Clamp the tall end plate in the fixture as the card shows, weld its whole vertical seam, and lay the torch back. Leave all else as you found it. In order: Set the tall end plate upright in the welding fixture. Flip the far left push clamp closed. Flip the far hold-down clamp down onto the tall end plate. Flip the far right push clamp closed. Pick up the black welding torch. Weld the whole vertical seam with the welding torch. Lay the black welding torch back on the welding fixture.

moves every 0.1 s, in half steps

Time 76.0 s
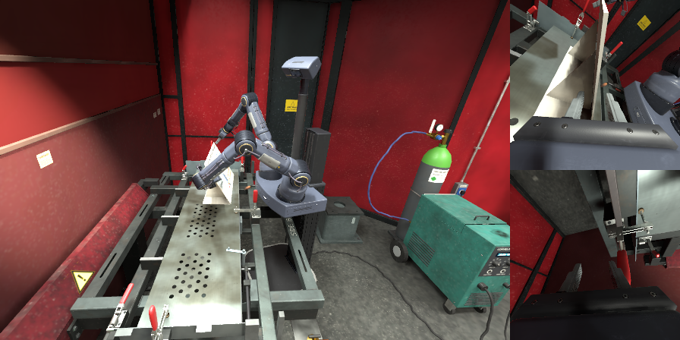C524 R428637705443579524479515403051e494543638 L450649555520541589587451503040e493570491

R507508522535504479500 L491482458500498502500
R497492522539502485500 L478478437496496508500
R485482520540498491500 L466480429493494516500
R473472517540494497500 L454494440487490524500e510490492
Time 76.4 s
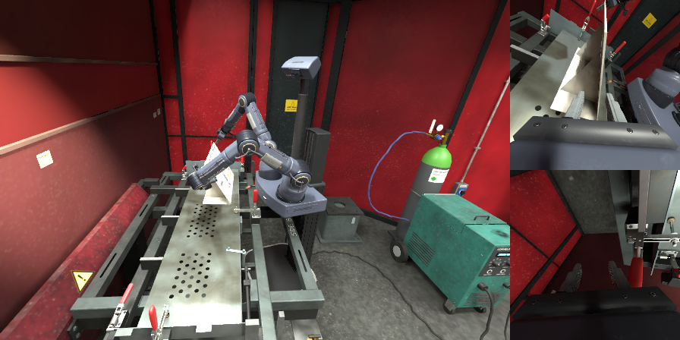C524 R426637710452574548482545413051e490543634 L444645542513545588590458508040e496568487

R466468511538490499500 L447508456485486528500e508490500
R464464509538490499500 L445514468483484531500
R462460505540490501500 L445514466481484533500
R456454496540488503500 L445512464481484533500
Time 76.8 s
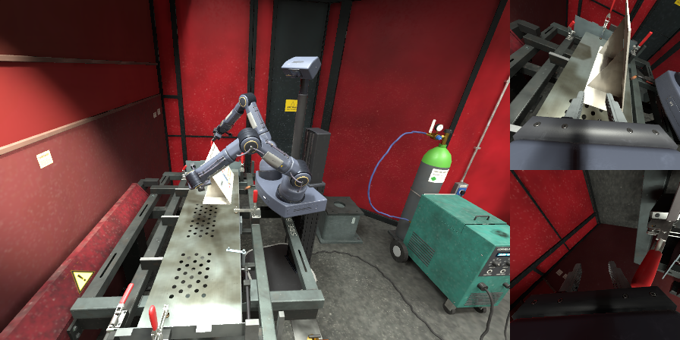C524 R418629712448558563488567427051e491543635 L432648535493557582595480522040e498566487

R454448492540486505500 L445510464481484531500
R447446482538482507500e506502512 L447506460479484531500
R445446474534480509500 L447504456477486531500
R443446466532480511500 L450500454477486529500
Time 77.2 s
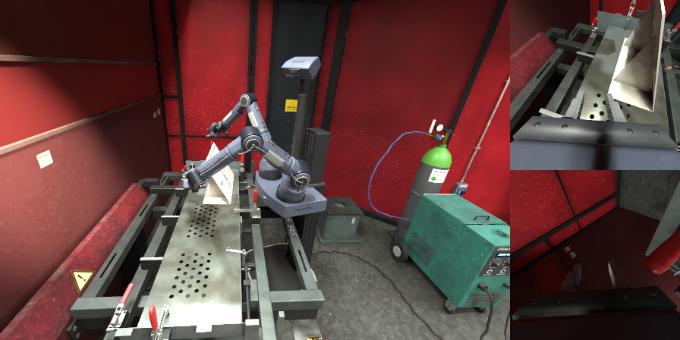C524 R407619708437538568492583445051e492543637 L421650527472565571594505533040e500564487

R439444458532478513500 L448498450477486529500
R440446448530474515500 L450494448477486529500
R440446442530472515500 L450490446475486529500
R444448436528472513500 L454486444475486529500
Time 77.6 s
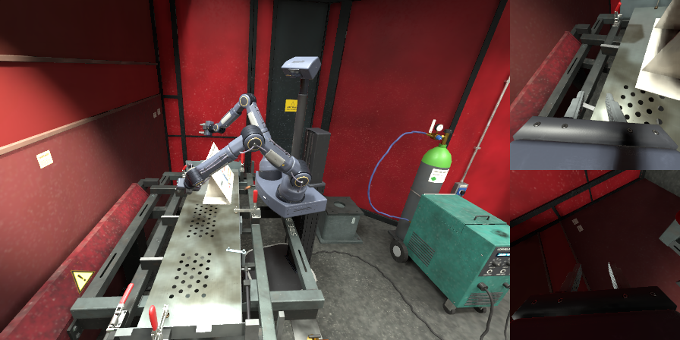C524 R394608698423518561492592463051e491544637 L410649516452568556587530539040e501563486

R442450428526470515500 L454484442473486529500
R449454422524470515500 L460482441473488527500
R451456416522468515500 L460476439471488525500
R455458412522468513500 L462474439471486525500
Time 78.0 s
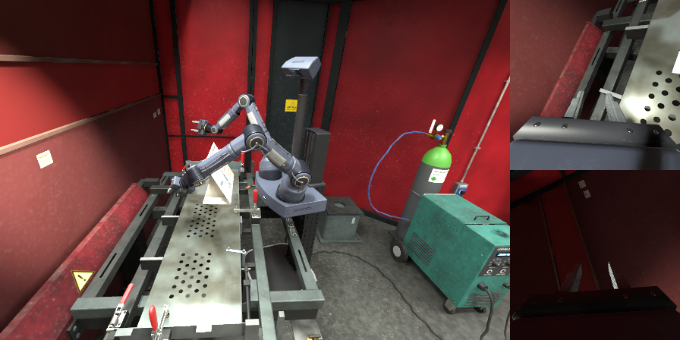C524 R383599681410501544489596476051e489544636 L401645504435566537576553538040e503561485

R455458406522466513500 L464470439471486525500
R463462403518466513500 L468470439471486523500
R469466399516466513500 L470464439471486523500
R476470395516464513500 L472462441469486523500
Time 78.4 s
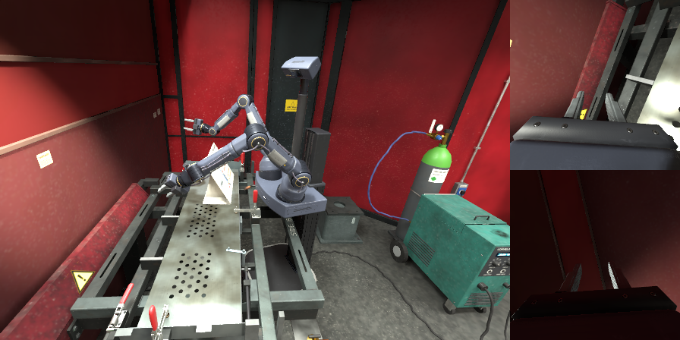C524 R376593664404490524486598484051e488545635 L394639493423561520564570532040e505560483

R478472389516462513500 L474458437469486523500
R482476389516462511500 L478456439469486521500
R488478392514464510500 L482454441469486519500
R496480388514462508500 L484450443465486519500
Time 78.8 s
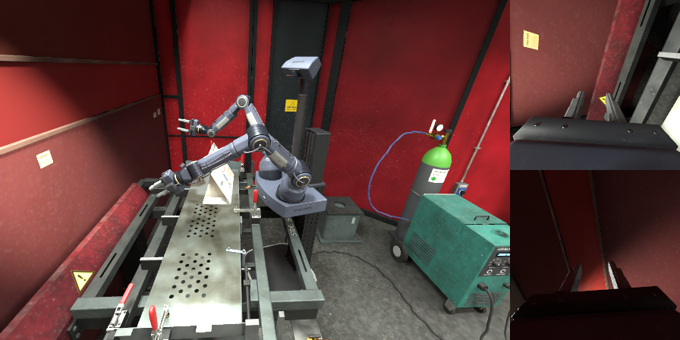C524 R371587639402480494481598491051e486546634 L389630479413550497548585519040e507560479

R502484388512460508500 L486448443465484517500
R510488388512460506500 L490446446467484517500
R514492390512462506500 L492446450467484515500
R518492387512460506500 L496444450466482513500
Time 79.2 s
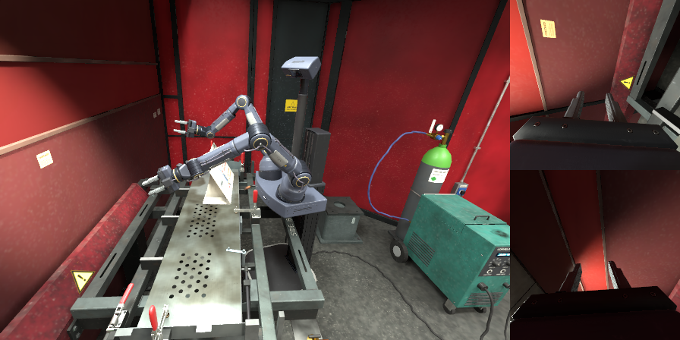C524 R373586615409477465478597494051e485546633 L386619468410537476537593501040e508559480

R522494389510460506500 L500444452466482511500
R528496395510460504500 L504446454466482507500
R534500395510460502500 L508448456466480505500
R541504401510460500500 L511450462466478501500
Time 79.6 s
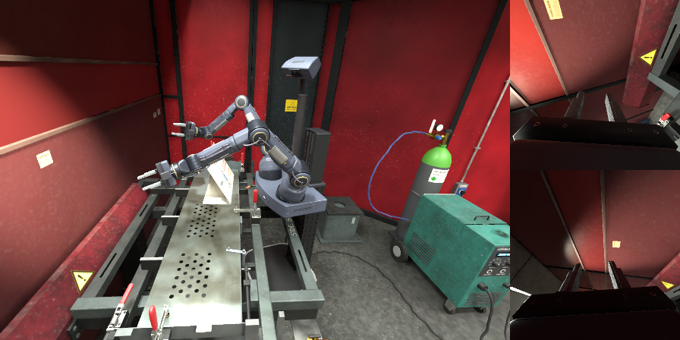C524 R378586594423479440477597494051e483546631 L387608459413524457534592483040e507556487

R547506404508460500500 L513452466466478497500
R551508408508460498500 L515454472468478495500
R553508406508458498500 L519458477468476491500
R555510412510460498500 L521464485470476487500e491500530
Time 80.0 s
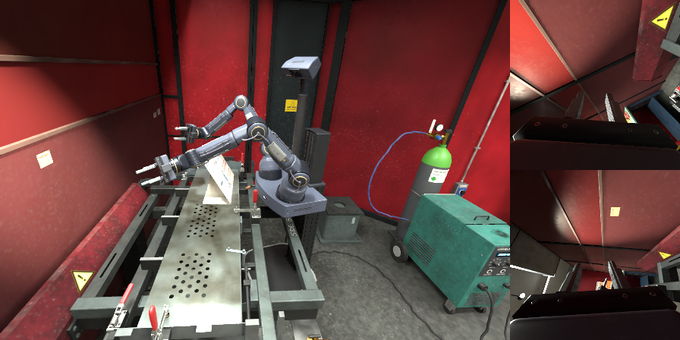C524 R388588574443484419480598494051e482547629 L389599453423517439543585469040e505554495

R559510416510460498500 L520468493473478481500
R563510424510460496500 L518476501477480477500
R569512428510458494500 L518480511479482473500
R570514436510460492500 L515492523483486467500
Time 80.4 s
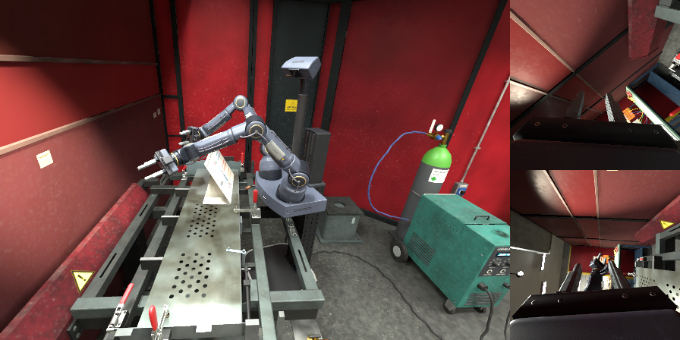C524 R399590561464490407484599496051e481547627 L392595454433517428558573463040e504554501

R574514439510460492500 L513498530485488463500
R574514443508462492500 L511504538489492464500
R572514446508462492500 L509512542493498462500
R564512452508466494500 L506516550497502460500
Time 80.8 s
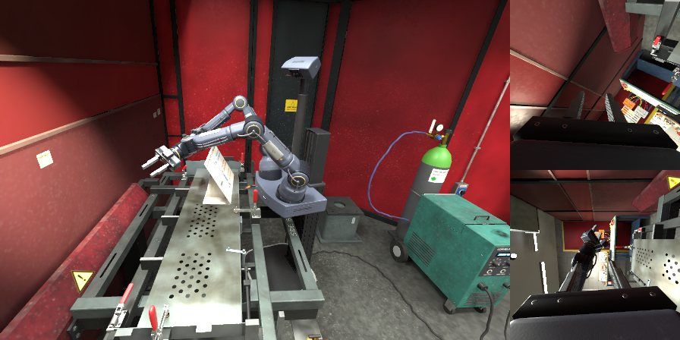C524 R416594548494499400491600499051e480547624 L394597463444530423579548462040e502555505

R549510464508474496500 L506520550499504460500
R529504479504486498500 L504522552501508462500
L504524554501510462500
R504498500500498500500 L506526556503512462500
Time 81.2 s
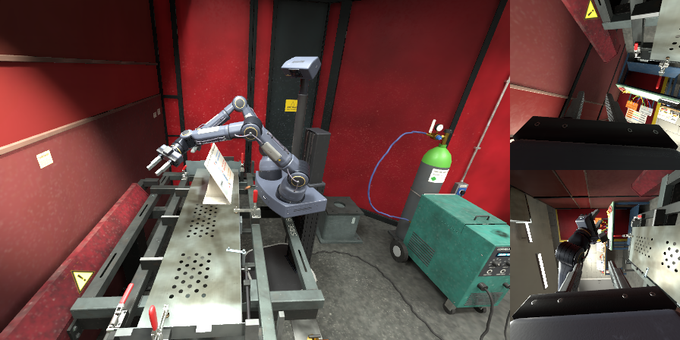C524 R420595544503501400492600501051e479547622 L395602474450545426587525457040e500557506

L506528556505514464500
L506528556507516464500
L506528554507516466500
L506524546505516470500
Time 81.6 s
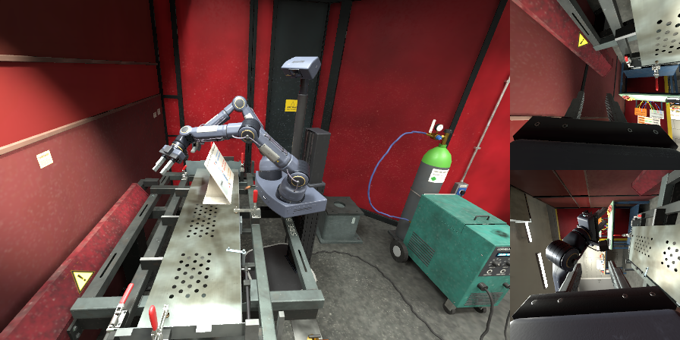C524 R420595544503501400492600501051e479547622 L395608486455560433585506448040e498560507

L507520534505512478500
L505508518502506488500
R504498498
hold
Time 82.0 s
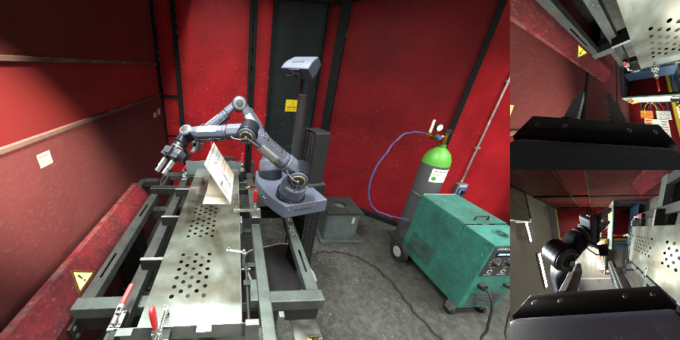C524 R420595544503501400492600501051e479547622 L396610489458564436583500445040e496561508

hold
hold
B499500499
B495501491
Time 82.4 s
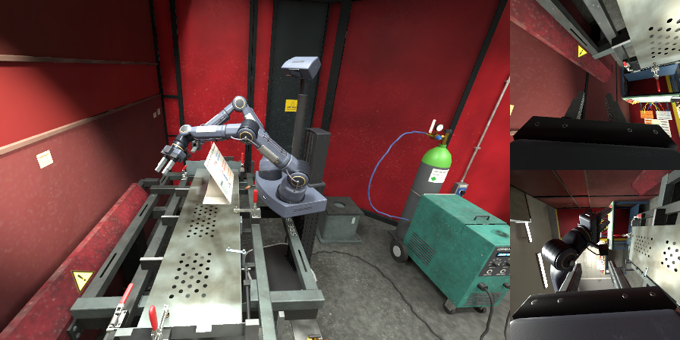C524 R420595545503501400492600501051e479547622 L396610489457564436583500444040e496561508

B486503477
B476506461
B467508447
B461510436
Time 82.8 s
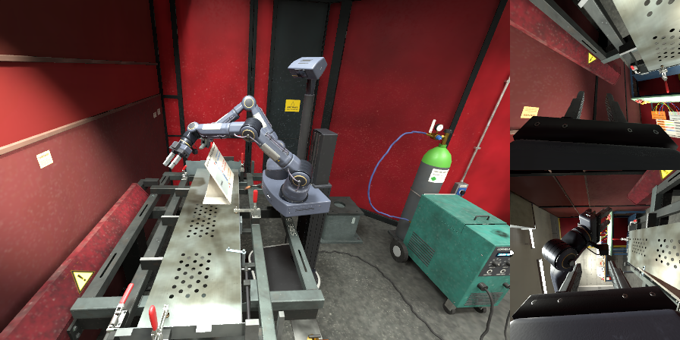C524 R428595559493501400492600502051e494547631 L398610507451564441577500436040e500561515

B457511429
B456512427
B457512429
B460511434
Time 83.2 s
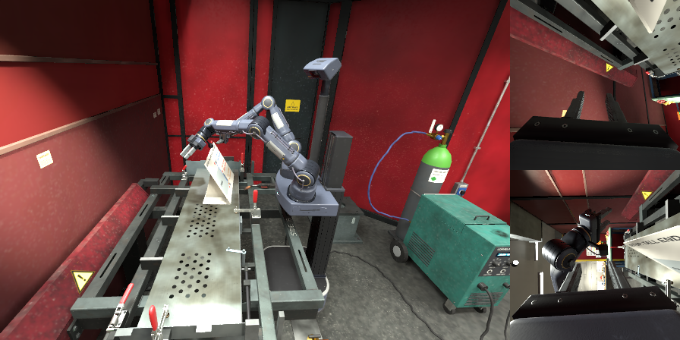C524 R450595590471501404493600503051e526547643 L409610545439564453561500421040e509561529

B467508445
B476506459
B486503476
B494501489
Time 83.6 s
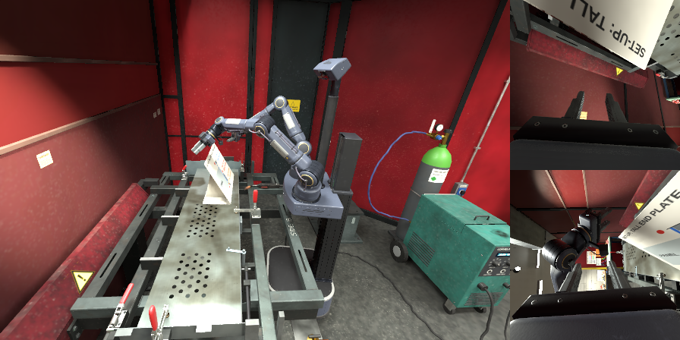C524 R462595602461501408493600504051e546547648 L417610562435564459553500415040e515562537

B495498489
B492495477
B487491464
B482489452
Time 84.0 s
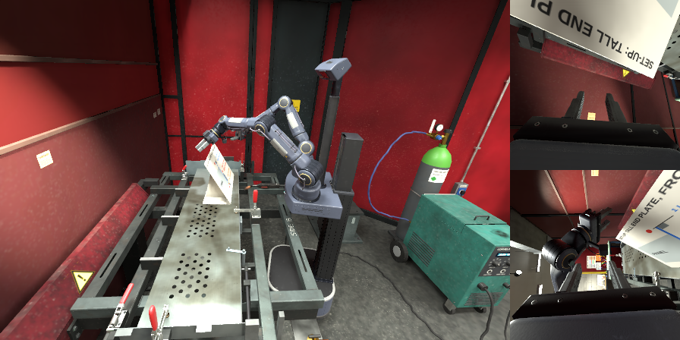C524 R469595614454501411494600505051e556547652 L421610577432564465546500411040e518561543

B477487440
B474486432
B471485424
B470485422
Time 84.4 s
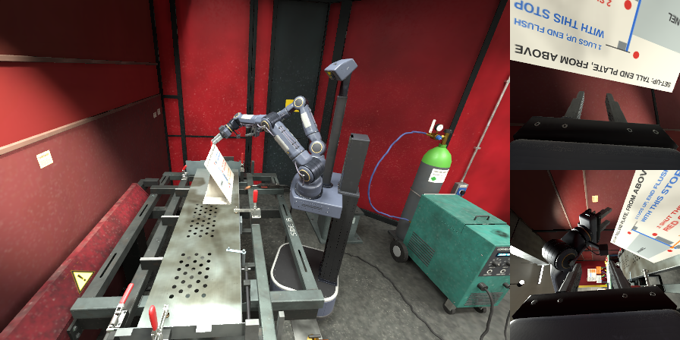C524 R493595643438501422495600506051e584547663 L439610617426564479528500404040e526561563

B469484419
B470484420
B471485423
B474486431
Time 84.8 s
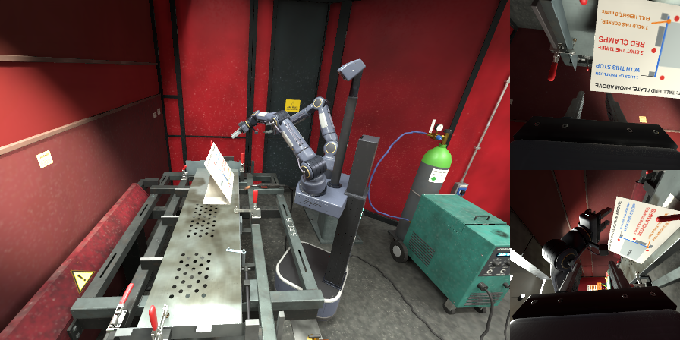C524 R527595669422501438496600507051e620547668 L468610656423564496505500400040e541561584

B477487439
B481489449
B485492460
B490495473
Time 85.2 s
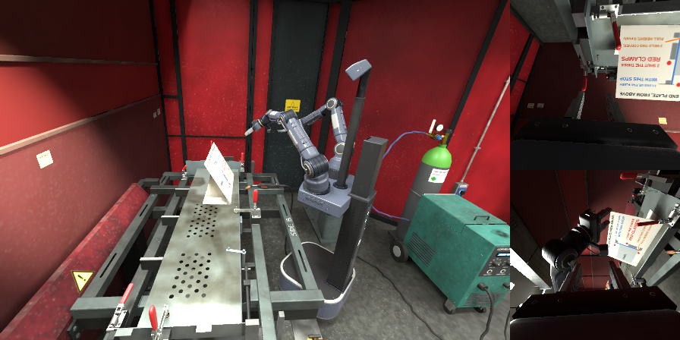C524 R548595680414501448497600507051e644547667 L488610675423564506493500400040e553561596

B496497487
hold
hold
hold
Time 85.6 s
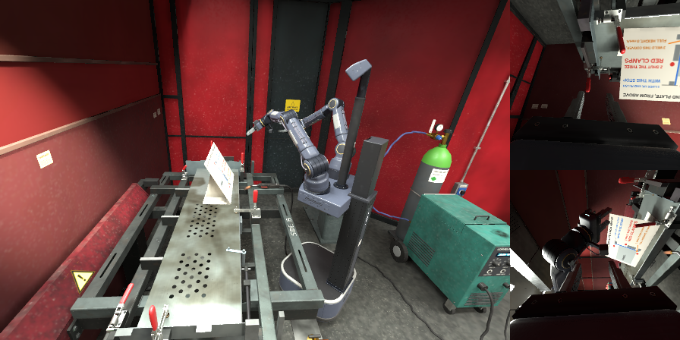C524 R551595682413501450497600507051e648547667 L491610678424564507490500400040e555562598

hold
hold
hold
R500518494 L496526496500500500490
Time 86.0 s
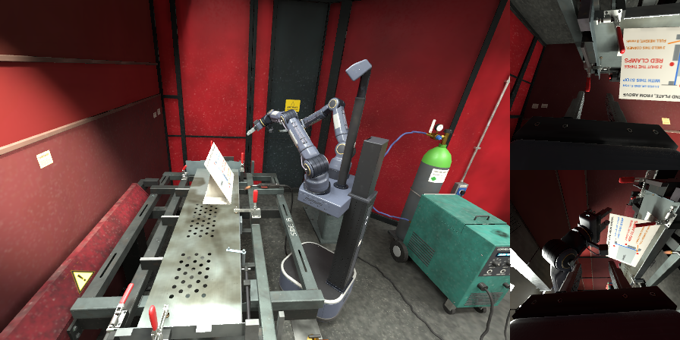C524 R552595682413501450497600507051e648547667 L491610678424564507490500400040e555561598

R500538490 L490558496
R500560488 L484590495
R500568486 L482602495
R501574484 L482612495
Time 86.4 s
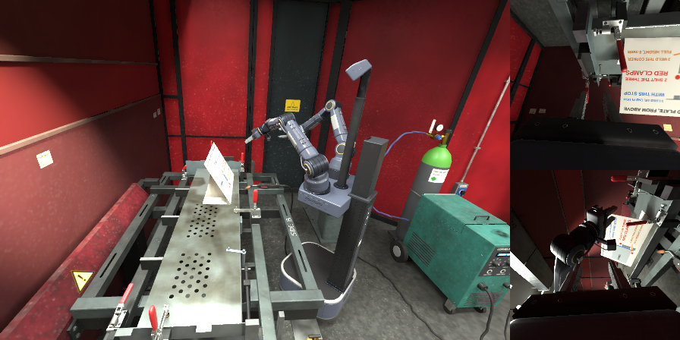C524 R552608680413501450497600507051e644551671 L488629677424564507490500400030e553566600

R501576484 L480610493
R501578484 L476600489
R503576484 L469582483e484538513
R501574484 L467554471e484518499
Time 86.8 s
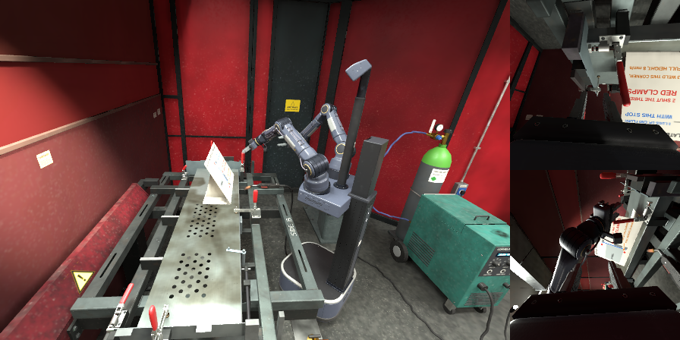C524 R552624677413501450497600507051e639558677 L482649675424564507490500400030e549575604

R503578484 L469532457e482500487
R501576484 L478510445
R501576482 L488504438
R501578484500502500500 L492506434
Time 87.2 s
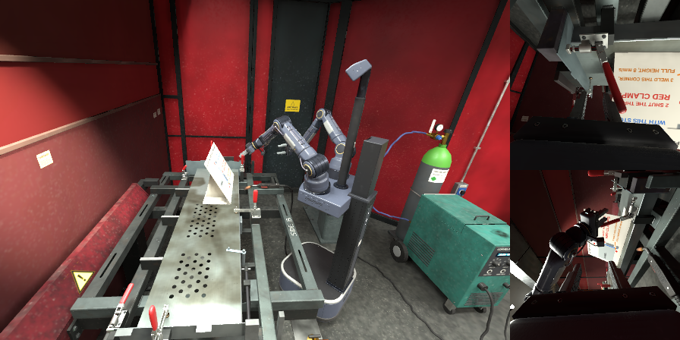C524 R552638675413501450497600507051e634569683 L478651666423564507490500400030e546571599

R501576484 L496512438
R500578486 L496522440
R500576486 L498528444
R503578484 L498534444
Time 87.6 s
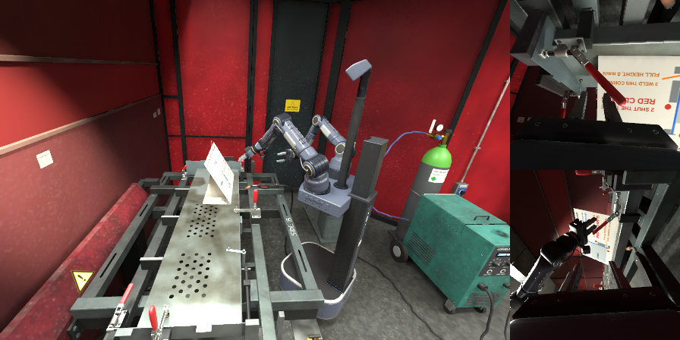C524 R552656672413501451497600507051e629581688 L478657653424564508490500400030e545566595

R501576484 L502538448
R501576484 L502542454
R501578484 L501548460
R503576484 L501554466
